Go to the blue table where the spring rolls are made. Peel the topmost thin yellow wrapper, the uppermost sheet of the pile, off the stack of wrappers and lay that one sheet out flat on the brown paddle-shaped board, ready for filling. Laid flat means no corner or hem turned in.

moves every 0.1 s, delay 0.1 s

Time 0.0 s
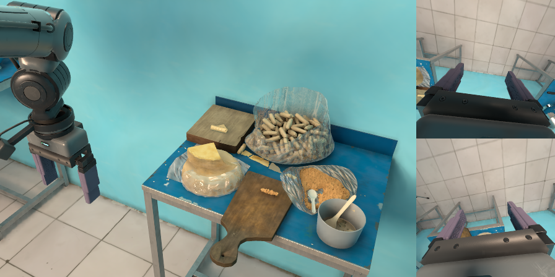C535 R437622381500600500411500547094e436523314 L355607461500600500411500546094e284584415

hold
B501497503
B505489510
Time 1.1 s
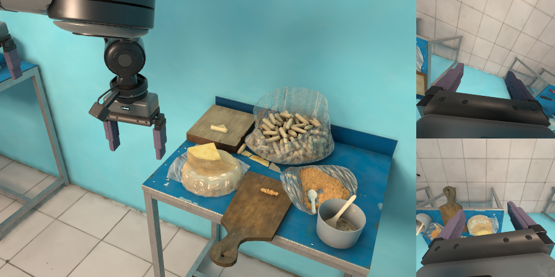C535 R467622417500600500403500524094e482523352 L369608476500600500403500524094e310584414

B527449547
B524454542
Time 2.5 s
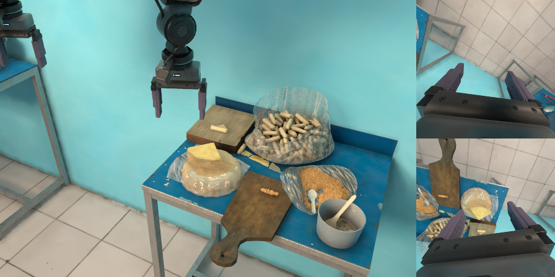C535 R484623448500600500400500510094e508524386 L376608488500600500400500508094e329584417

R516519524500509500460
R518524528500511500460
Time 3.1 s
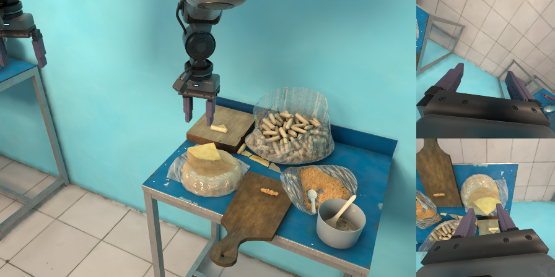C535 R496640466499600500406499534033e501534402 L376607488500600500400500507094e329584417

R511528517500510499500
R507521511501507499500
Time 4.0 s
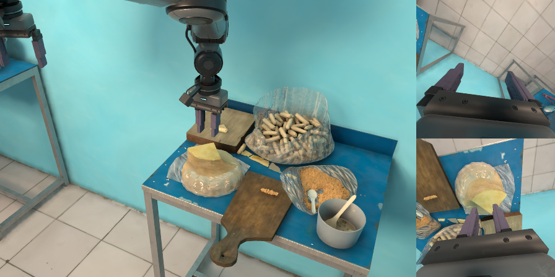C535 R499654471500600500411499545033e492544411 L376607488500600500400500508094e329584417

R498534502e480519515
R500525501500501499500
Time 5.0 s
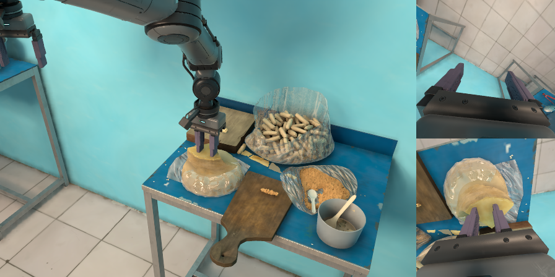C535 R499669472500600500411500547033e484551417 L376607488500600500400500507094e329584417

R500503499
hold
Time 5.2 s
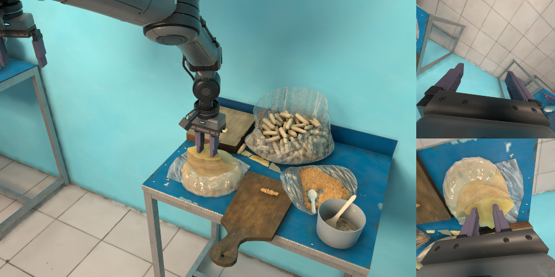C535 R499669472500600500411500546033e483552417 L376607488500600500400500507094e329584417

hold
R500501498500500500494
R500499498500500500490
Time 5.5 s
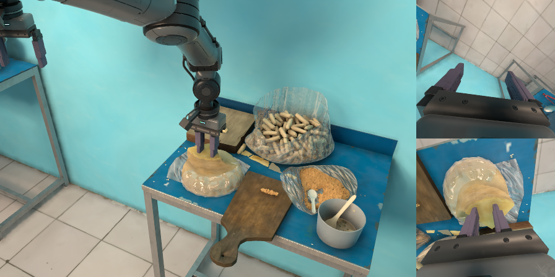C535 R499669472500600500411500546033e484551417 L376607488500600500400500507094e329584417

R501500498500500500490
R502500499500500500490
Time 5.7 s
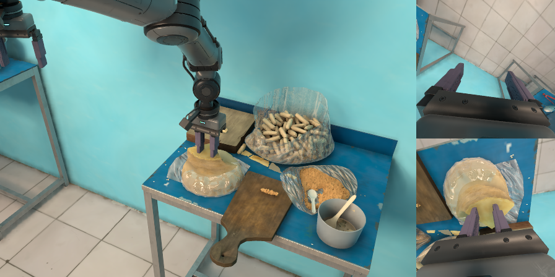C535 R499668472500600500411500546029e484551416 L376608488500600500400500507094e329584417

R503500499500500500493
R503500498500500500490
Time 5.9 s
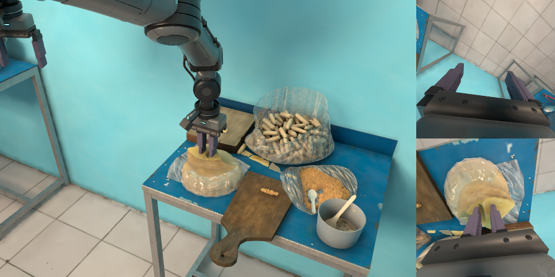C535 R499668472500600500411500546023e484551416 L376607488500600500400500507094e329584417

R503501498500500500490
R502501498
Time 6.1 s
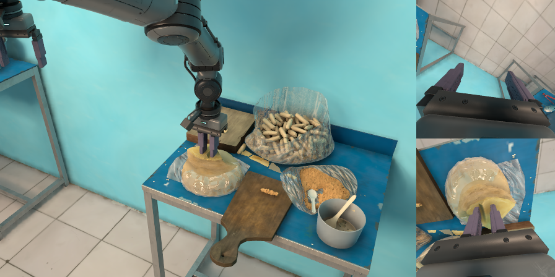C535 R500668471500600500411500546023e484551416 L376607488500600500400500507094e329584417

R502501499
R502500499500500500496
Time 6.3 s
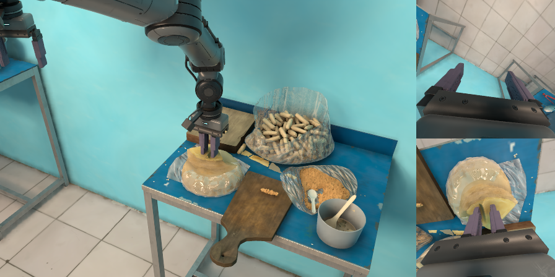C535 R501669471500600500411500546013e485551416 L376607488500600500400500507094e329584417

R501500499
R501499499500500500493
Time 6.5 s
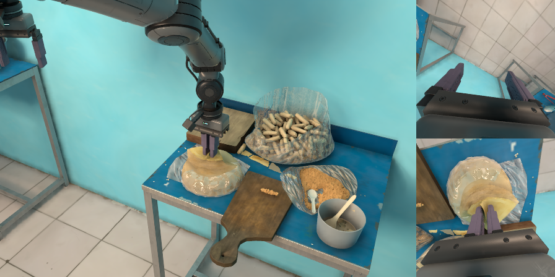C535 R501668471500600500411500546013e485551415 L376607488500600500400500507094e329584417

R501498499500500500493
R501497500
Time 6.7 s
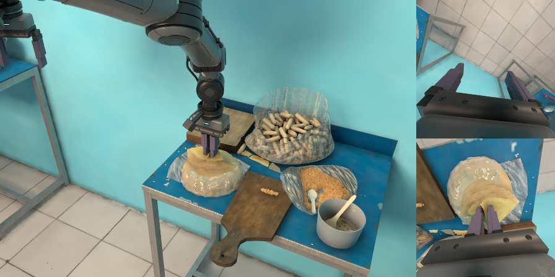C535 R501668471500600500411500546002e485551415 L376607488500600500400500507094e329584417

R501498500500500500495
R502499499
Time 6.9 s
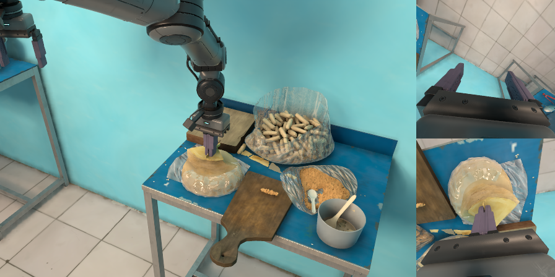C535 R501668471500600500411500546002e486551415 L376607488500600500400500507094e329584417

hold
R501498499
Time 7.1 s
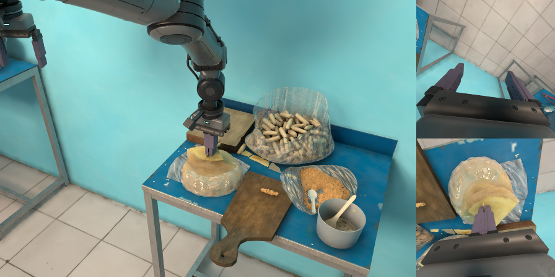C535 R502667470500600500411500546002e486550415 L376607488500600500400500507094e329584417

R500494500
R500489501
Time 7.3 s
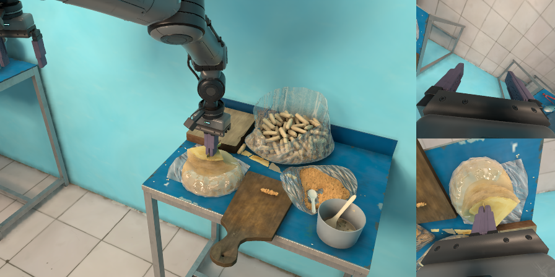C535 R502667470500600500411500546002e487550414 L376607488500600500400500507094e329584417

R500483501
R500478500
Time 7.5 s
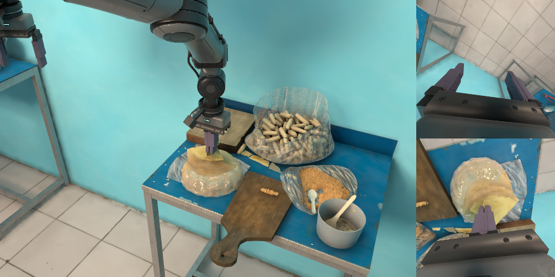C535 R502664470500600500411500546002e489547413 L376607488500600500400500507094e329584417

R500476499
R500477499
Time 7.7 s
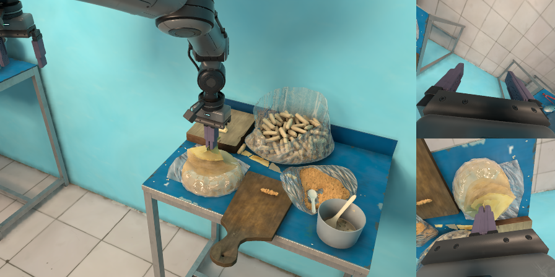C535 R502659470500600501411500546002e492544411 L376607488500600500400500507094e329584417

R500486500
hold
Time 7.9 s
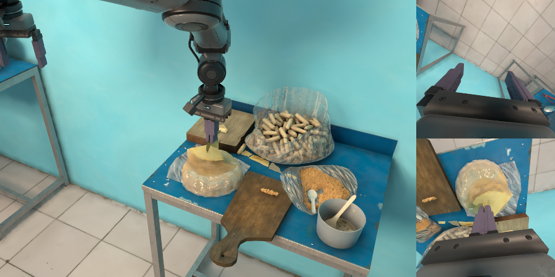C535 R502654470500600501411500546002e494542410 L376607488500600500400500507094e329584417

hold
R500500500
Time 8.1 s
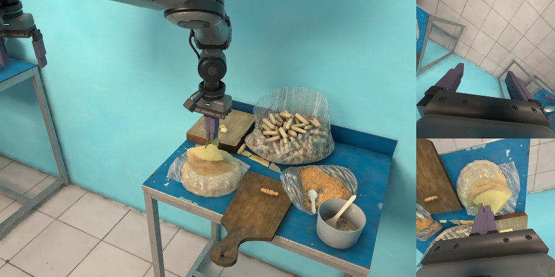C535 R502654470500600500411500546002e494542410 L376607488500600500400500507094e329584417

hold
hold
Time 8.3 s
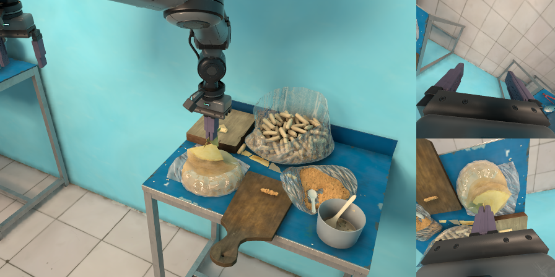C535 R502654470500600500411500546002e494542410 L376607488500600500400500507094e329584417

hold
hold
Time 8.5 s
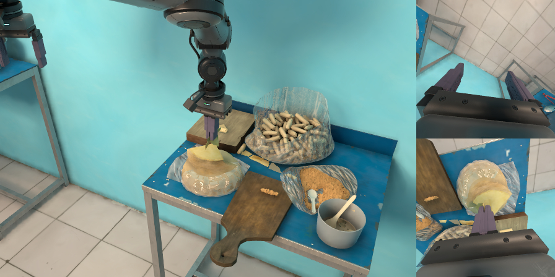C535 R502654470500600500411500546002e494542410 L376607488500600500400500507094e329584417

hold
hold
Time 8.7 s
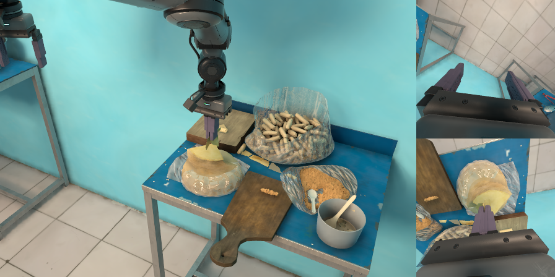C535 R502654470500600500411500546002e494542410 L376607488500600500400500507094e329584417

R507499489
R515498476
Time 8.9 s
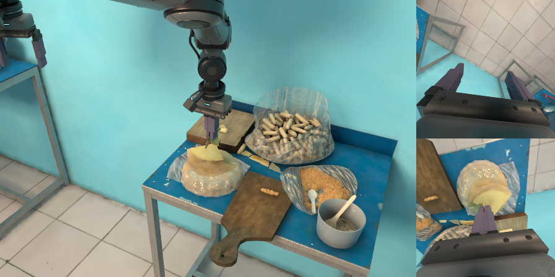C535 R502654470500600500411500546002e495541408 L376607488500600500400500507094e329584417

R524501464e519490474
R528504459
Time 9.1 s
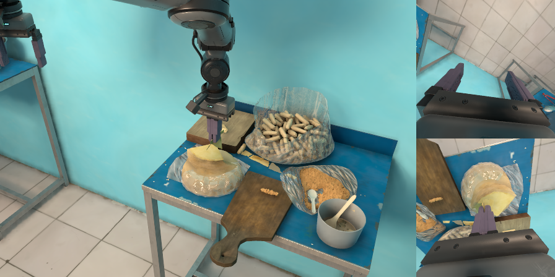C535 R506653463500600500411500546002e499539402 L376607488500600500400500507094e329584417

R528507457
R528511456
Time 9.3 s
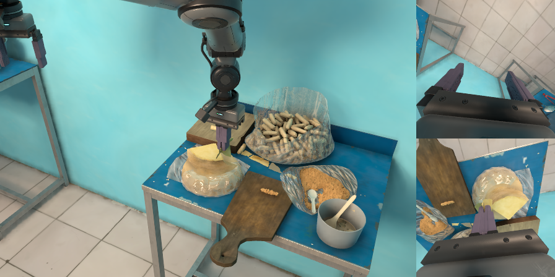C535 R513654454500600500411500546002e503538395 L376607488500600500400500508094e329584417

R528515457
R527518459
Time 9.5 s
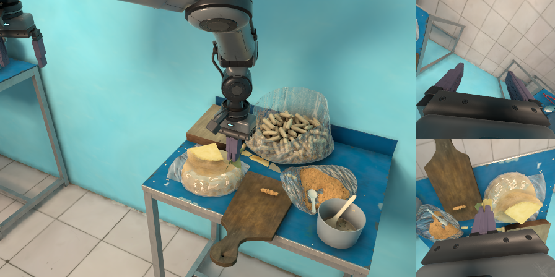C535 R519657444500600500411500546002e505537390 L376607488500600500400500507094e329584417

R526523461
R524527465
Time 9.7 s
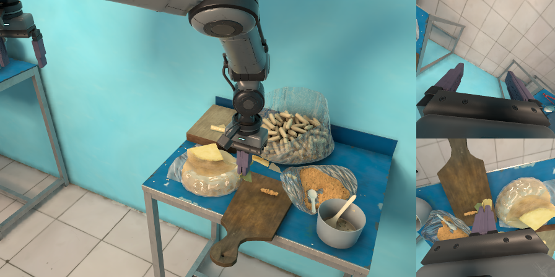C535 R525662435500600500411500546002e505538386 L376607488500600500400500507094e329584417

R517528474
R510527484
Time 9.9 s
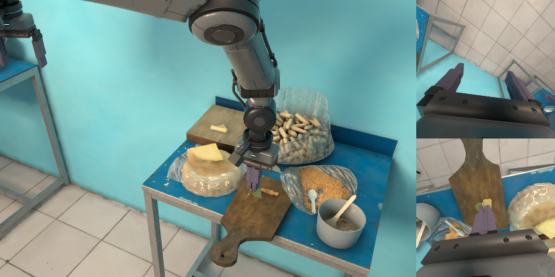C535 R530668427500600500411500546002e504542386 L376607488500600500400500507094e329584417

R505522493
R501517498
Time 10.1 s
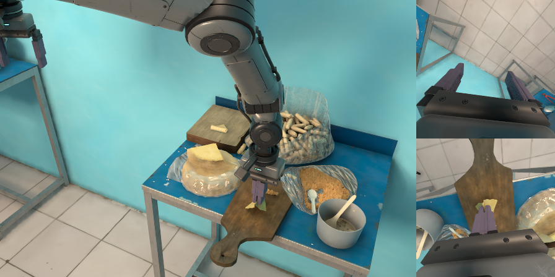C535 R532674425500600500411500546002e503546387 L376607488500600500400500507094e329584417

R500513500
R500510500
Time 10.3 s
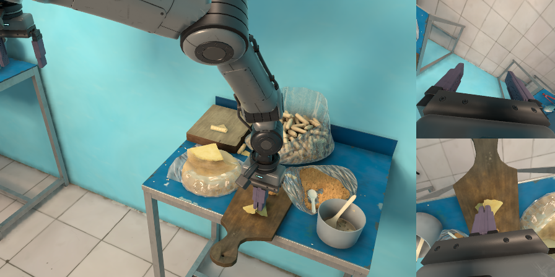C535 R532677425500600500411500546002e501549388 L376607488500600500400500507094e329584417

R500508500
R500506500500500500511
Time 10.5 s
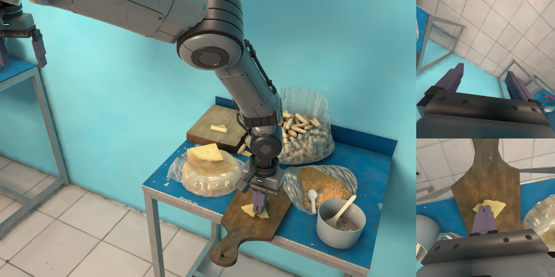C535 R532679425500600500411500546002e500551389 L376607488500600500400500507094e329584417

R500504500
R500502499500500500526
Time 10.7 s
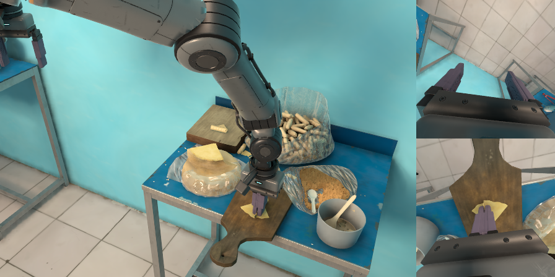C535 R532680425500600500411500546002e499551390 L376607488500600500400500507094e329584417

hold
R498503498500500500540
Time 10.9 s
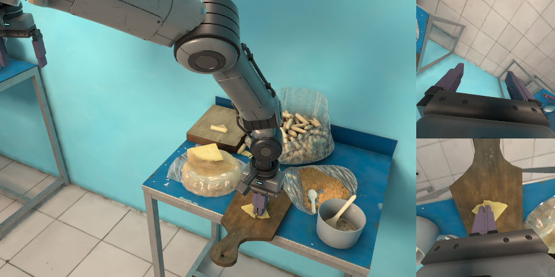C535 R532680425500600500411500546003e499551389 L376607488500600500400500507094e329584417

hold
R498503498
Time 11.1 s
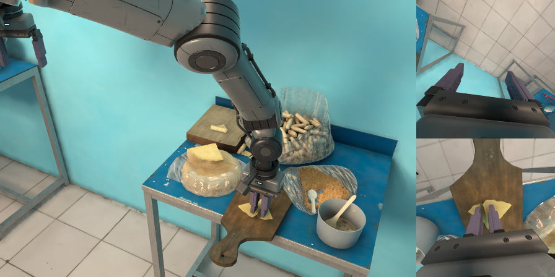C535 R532680424500600500411500546031e499551389 L376607488500600500400500507094e329584417

hold
hold
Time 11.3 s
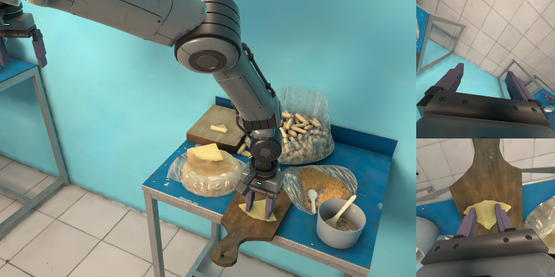C535 R532680424500600500411500546041e500551389 L376607488500600500400500507094e329584417

hold
R498495498
R498487498500500500540e509484497
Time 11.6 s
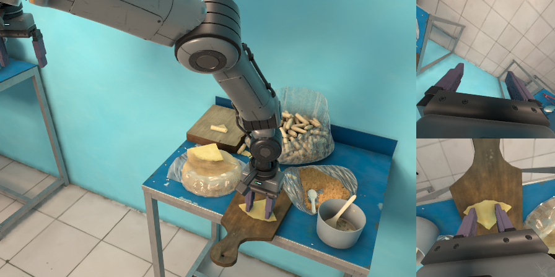C535 R532680424500600500411500546042e500550388 L376607488500600500400500507094e329584417

R500474498500500500540e514473490
R499463497500500500540
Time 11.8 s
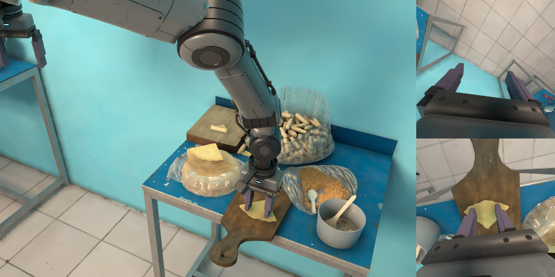C535 R531676424500600500411500546042e503544386 L376607488500600500400500508094e329584417

R498457494500500500540
R496457492500500501540
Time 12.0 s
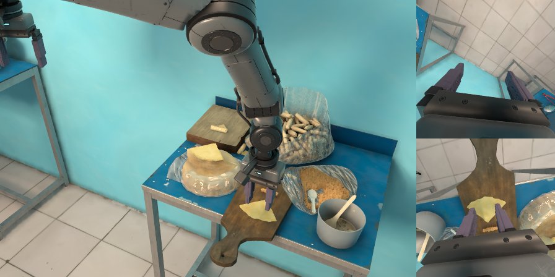C535 R531667423501600500411500546043e507536381 L376607488500600500400500508094e329584417

R495464491500500501540
R495474492500500500530
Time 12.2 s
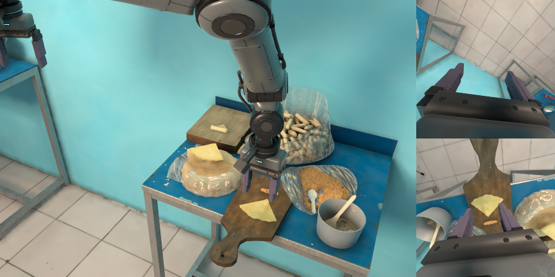C535 R530658421500600501411500546071e510530375 L376607488500600500400500508094e329584417

R497487495
hold
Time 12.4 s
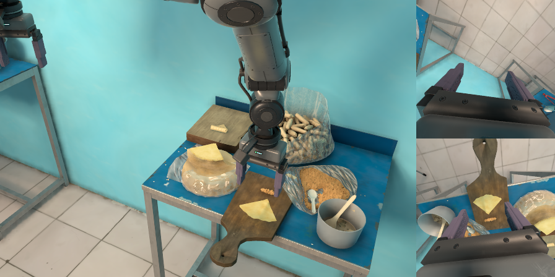C535 R529653419501600501411500546082e510527372 L376607488500600500400500507094e329584417

hold
hold
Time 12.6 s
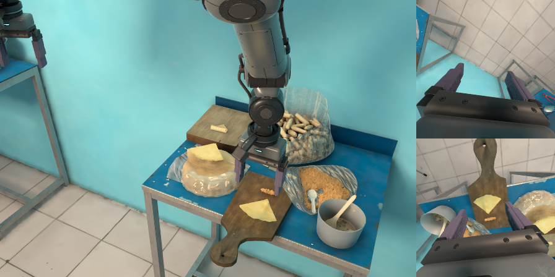C535 R529653419500600501411500546094e510527372 L376607488500600500400500507094e329584417

R500500500
hold
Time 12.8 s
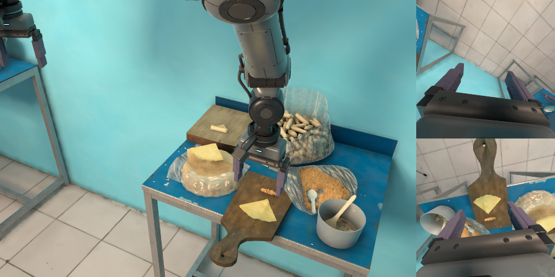C535 R529653419500600501411500546094e510527373 L376607488500600500400500507094e329584417

hold
hold
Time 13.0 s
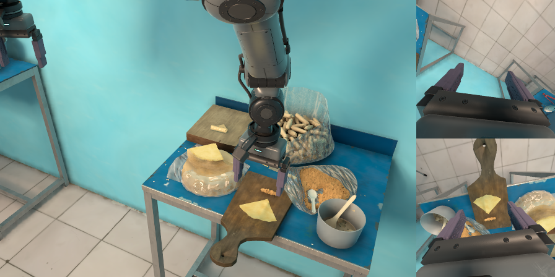C535 R529653419500600501411500546094e510527373 L376607488500600500400500507094e329584417

hold
hold
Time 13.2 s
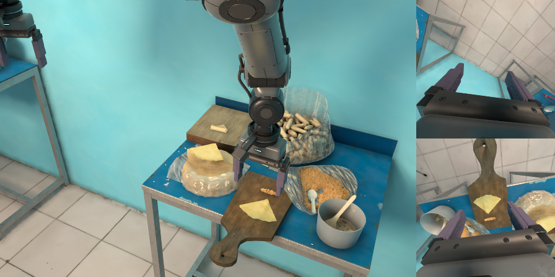C535 R529653419500600501411500546094e510527373 L376607488500600500400500507094e329584417

hold
hold
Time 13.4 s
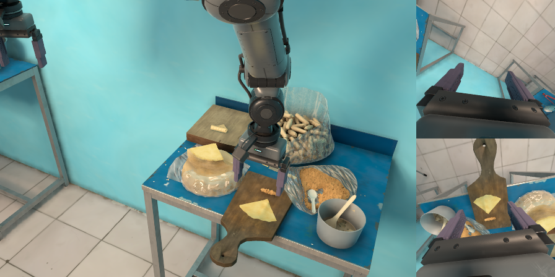C535 R529653419500600501411500546094e510527373 L376607488500600500400500507094e329584417

done
